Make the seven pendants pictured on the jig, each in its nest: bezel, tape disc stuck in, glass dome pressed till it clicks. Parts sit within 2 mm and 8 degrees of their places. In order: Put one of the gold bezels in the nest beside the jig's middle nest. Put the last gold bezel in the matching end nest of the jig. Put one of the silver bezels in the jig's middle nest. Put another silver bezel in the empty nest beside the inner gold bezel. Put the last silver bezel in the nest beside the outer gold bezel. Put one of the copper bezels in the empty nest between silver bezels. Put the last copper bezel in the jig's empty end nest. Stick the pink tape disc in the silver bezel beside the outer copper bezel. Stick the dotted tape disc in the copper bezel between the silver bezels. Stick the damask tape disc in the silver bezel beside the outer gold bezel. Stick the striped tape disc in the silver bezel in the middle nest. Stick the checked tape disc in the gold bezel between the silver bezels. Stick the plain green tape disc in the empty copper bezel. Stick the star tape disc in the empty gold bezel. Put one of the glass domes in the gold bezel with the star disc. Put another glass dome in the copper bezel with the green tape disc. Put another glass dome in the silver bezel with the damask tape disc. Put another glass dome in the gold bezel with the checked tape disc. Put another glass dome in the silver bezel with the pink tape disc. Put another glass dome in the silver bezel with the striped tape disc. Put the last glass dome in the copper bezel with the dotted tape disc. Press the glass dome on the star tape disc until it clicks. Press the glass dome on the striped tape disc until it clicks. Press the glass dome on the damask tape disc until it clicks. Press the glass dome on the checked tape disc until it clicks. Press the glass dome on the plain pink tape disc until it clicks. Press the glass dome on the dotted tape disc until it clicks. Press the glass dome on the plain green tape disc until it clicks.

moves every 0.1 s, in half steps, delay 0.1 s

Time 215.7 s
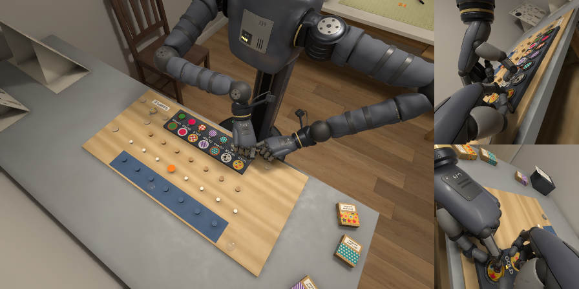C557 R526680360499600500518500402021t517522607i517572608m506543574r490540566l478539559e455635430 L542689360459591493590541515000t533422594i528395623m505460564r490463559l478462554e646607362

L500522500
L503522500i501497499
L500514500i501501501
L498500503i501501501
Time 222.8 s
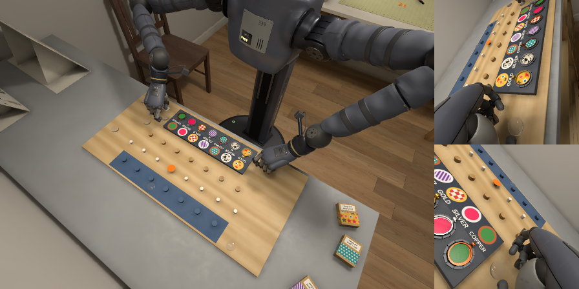C557 R445684406500600499475499403027t516518607i516576608m506543574r490540566l478539559e421624505 L546684347500600500600500508027t517482607i516424607m506456574r490460566l479461559e619574348

hold
hold
R500512500t500501500i500498500 L503512500t500498499i500501500
R500524500501500498500t500502500i500498499 L504524501t500497499i500502500
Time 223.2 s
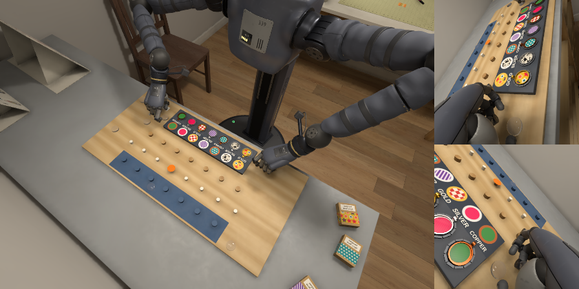C557 R445684406500600499475499403027t516518607i516576608m506543574r490540566l478539559e422624505 L546685347499600500600500508027t517482607i516424607m506456574r490460566l479461559e620575347

R502526501t501505499i501495498m500500498r500500498l501500498 L502526501t500495499i501504499m500500498r500500498l500500498
R502518501t500501500i500499500m500501500r500499500l501500500 L500518500t500499500i500501500m500500501r500500501l501500500
R500510500t500502499i500497499m500500499r500500499l500500499 L500510500t500498500i500503500m500500499r500500499l500500499
Rt500499500i500502501m500500501r500500501l500500501 Lt500501501i500499501m500500501r500500501l500500501
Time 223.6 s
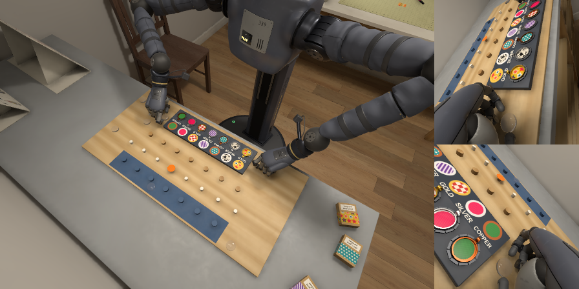C557 R445689407500600500475500403022t516521606i517572607m506544573r490540565l479539559e422626505 L546689347500600500600500508022t517479606i517427607m506456574r490460565l479461559e620579346

hold
Rm500500501 Lt500502500
Rt500504500i500496500 Lt500496500i500504500
Lt500495500i500505500
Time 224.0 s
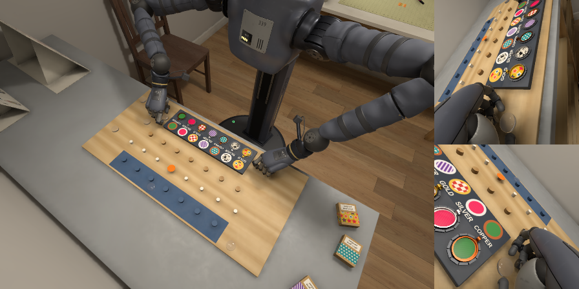C557 R445689407500600500475500403023t517520606i517574608m506543574r490540566l479539559e422626505 L546690347499600500600500508023t517480606i517427608m506456574r490460566l479461559e620579346

Ri500495500 Li500505500
Rt501503500i501495500 Li501505500
Ri501495500 Li501505500
Ri501495500 Lt501498500i501505500
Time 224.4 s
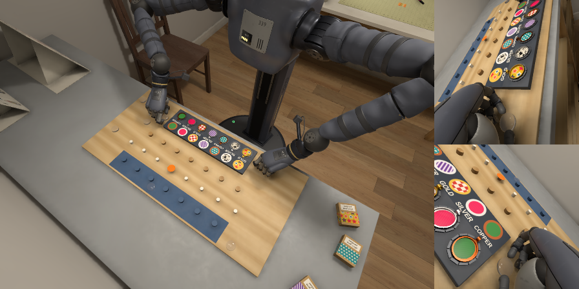C557 R445689407500600500475500403015t517525606i517567608m506544574r490540566l479539559e422626505 L546690347499600500600500508014t517474607i517433608m506456574r490460566l479461559e620579346

Rt500501500i500498500 Lt500501500i500501500
Rt500500499i500498499 Lt500499499i500502499m500500499r500500499
Rt500503499i500497498m500500497r500500497l500500498 Lt500497498i500503498m500500497r500500497l501500498
Ri501496498l501500497
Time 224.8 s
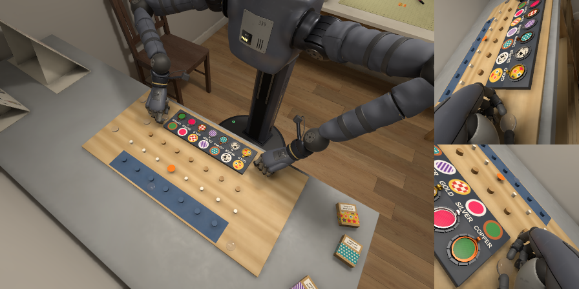C557 R445689407500600500475500403014t517526606i518565608m506544574r490540565l479539559e422626505 L546689347499600500600500508014t517474606i518435608m506456573r490460565l479461559e620579346

R500498500t500505499i501495498m500500497r500500497 L500498500t501496499i501505499m500500497r500500497l501500497
R500490500m500500497r500500497l501501497 L500490500i501506498m500500497r500500497
R500480500m500500497r500500497 L500480500t500496499m500500497r500500497l500500497
R500472500m500500497l500500498 L500472500m500500497r500500497
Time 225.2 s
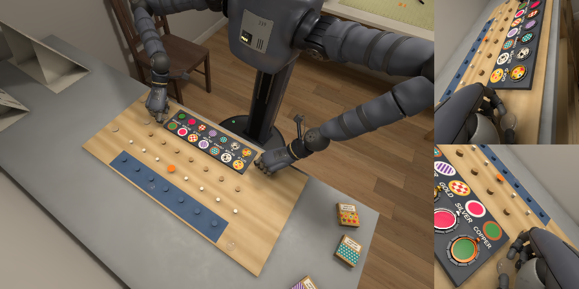C557 R445687406500600500475500403013t517526607i518565608m506544569r490540561l479540555e422625505 L546687347499600500600501508013t518474607i517435608m506456569r490460561l479461556e620577347

R502468501m500500497r500500497l500500498 L499470502
R510474500500494500500 L489474507t499496498m500500497r500499497l500499498
R521482499500484500500m500500497r500501497l500501498 L478480515
R538484497500472500500 L458484528m500500497l500499498
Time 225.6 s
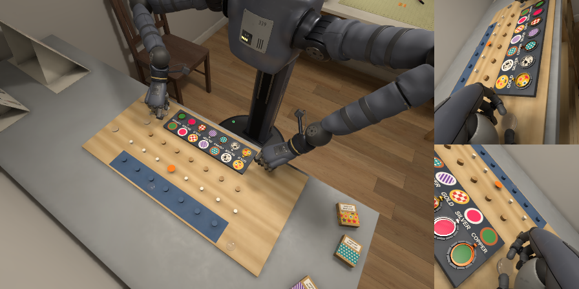C557 R447682406500600500481500402013t517526607i518565608m506544566r490540558l479540553e421623505 L544682349499600500600501508013t517474607i517435608m506456566r491460558l479460553e618572348

R555484498500462500500 L443486539
R561488497500458500500m500501498r499501499l500501499 L437488544m500499498r499499499l500499499e442500477
R559494496500460500500e496490476 L438492543500500500500e442506477
R545500498500468500500 L454500532
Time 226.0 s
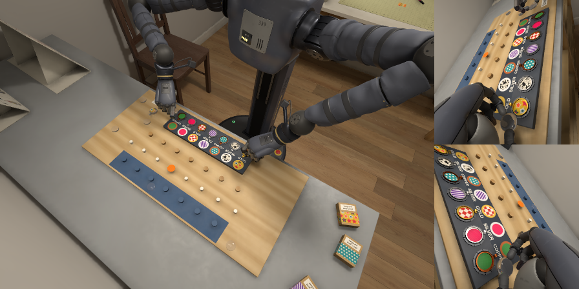C557 R459679406500600500510500400014t517526607i518565608m506545563r490541557l478541551e420622501 L531679358500600500600500508013t517474607i517435608m506455563r490459557l478459552e605571343

R528504500500480500500r500502499 L472506519r500498499l500499499
R514508498 L487508507
R504508501501498498500 L496506502
L500504500
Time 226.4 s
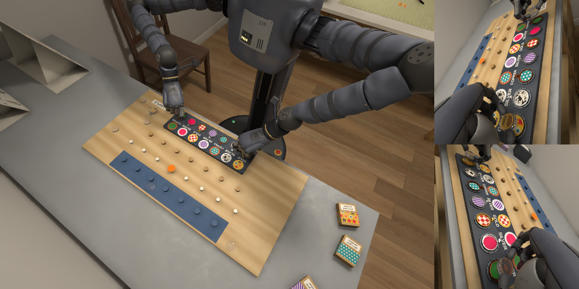C557 R463681405500600500519500402014t517526607i518565608m506545563r490543556l478541551e420622499 L527681360500600500600500508013t517474607i517435608m506455563r490457556l478458551e601573341

R500502500
hold
hold
R499510502 L502508501
R499518502 L502518501
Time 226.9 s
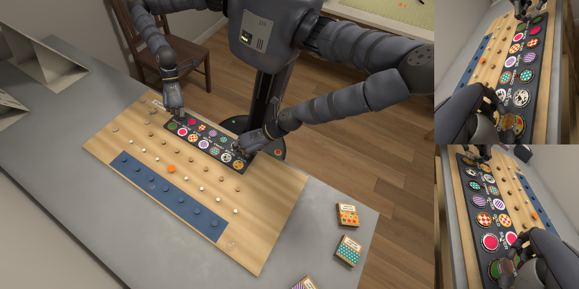C557 R463681405500600500519500402014t517526607i518565608m506545563r490543556l478541551e420622499 L527681360500600500600500508013t517474607i517435608m506455563r490457556l478458551e602574341

R500518500 L500518500
R501514498 L500514500
R500510500 L500510500
R500506500 L500506500
